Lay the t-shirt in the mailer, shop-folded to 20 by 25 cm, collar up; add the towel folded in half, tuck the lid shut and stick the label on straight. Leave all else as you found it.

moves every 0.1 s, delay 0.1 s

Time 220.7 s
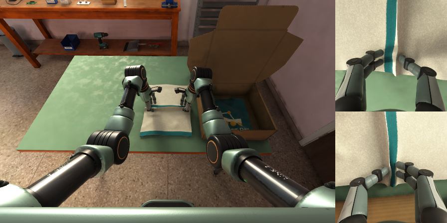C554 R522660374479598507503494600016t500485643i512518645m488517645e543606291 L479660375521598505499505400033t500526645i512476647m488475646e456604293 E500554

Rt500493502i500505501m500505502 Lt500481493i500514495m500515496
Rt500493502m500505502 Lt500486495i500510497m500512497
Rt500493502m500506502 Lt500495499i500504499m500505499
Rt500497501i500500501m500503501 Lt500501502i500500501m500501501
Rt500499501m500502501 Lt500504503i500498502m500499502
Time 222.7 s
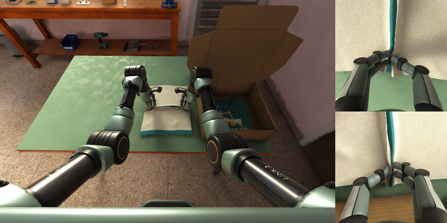C554 R522660374479598507503494600004t500490643i512511644m488511645e543606291 L479660375521598505499505400001t500508642i512491644m488490644e456604293 E500554

Rt500523486i500482492m500480491 Lt500479488i500517492m500519491
Lt500479488m500519491
Rt500523486i500481491m500480491 Li500516492
Lt500480488m500520491
Li500513494
Lm500521490
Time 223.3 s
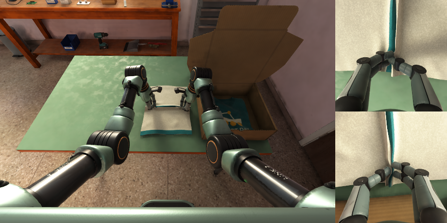C554 R522660374479598507503494600002t500491643i512510644m488510645e543606291 L479660375521598505499505400000t500502640i512498642m488491645e457604293 E500554

Rt500524486 Lt500482489
Li500513493
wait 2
Li500514493m500521490
R501500499 L499500499
R501498499 L499497499
R501496499 L499494499t500481488m500522489
R501495499 L499493499
R501494498m500480490 L499493499i500514492
R501494498 L499493499t500483489i500513493
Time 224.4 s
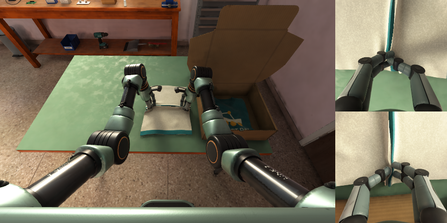C554 R522659374479598506503494600002t500491643i512510644m488510645e543606290 L479658375521598504499505400000t500500640i512500642m488496644e457604293 E500554

R501494499 L499494499t500485491i500511494m500515492
R501494499 L500494499t500495498i500502499m500507497
R500494499 L500495499t500511504i500489503m500494501
R500494499 L499496499t500516505i500485504m500489502
R500494499 L499496499t500520505i500485503m500485502
